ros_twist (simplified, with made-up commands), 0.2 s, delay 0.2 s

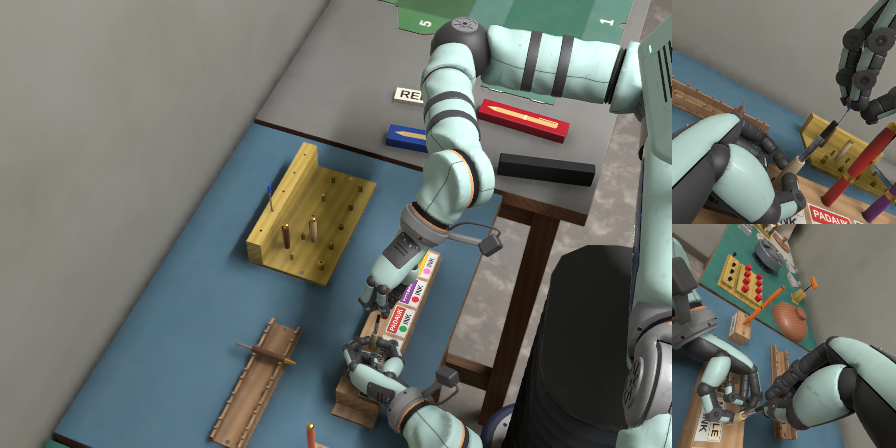R 417 128 1000, 9 6 -99, 61 79 11, 0, tips 13 32 105, 18 42 105, 3 47 106. L 431 129 912, 17 -96 -23, -98 -18 2, 0, tips 15 -30 90, 16 -48 92, 5 -37 54. Base. Camera 319 777 1999, 15 -60 -78, -97 -24 0

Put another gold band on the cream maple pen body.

right_twist: {linear: {x: 0.001, y: 0.004, z: -0.032}, angular: {x: 0.00, y: 0.00, z: 0.00}}
right_gripper: {position: 0.000}
right_thumb: {thumb_x: 0.000, thumb_y: 0.000, thumb_z: 0.000}
right_index: {index_x: 0.000, index_y: 0.000, index_z: 0.000}
right_middle: {middle_x: 0.000, middle_y: 0.000, middle_z: 0.000}
left_twist: {linear: {x: 0.000, y: 0.000, z: 0.000}, angular: {x: 0.00, y: 0.00, z: 0.00}}
left_gripper: {position: 0.000}
left_thumb: {thumb_x: 0.000, thumb_y: 0.000, thumb_z: 0.000}
left_index: {index_x: 0.000, index_y: 0.000, index_z: 0.000}
left_middle: {middle_x: 0.000, middle_y: 0.000, middle_z: 0.000}
cmd_vel: {linear: {x: 0.000, y: 0.000}, angular: {z: 0.00}}
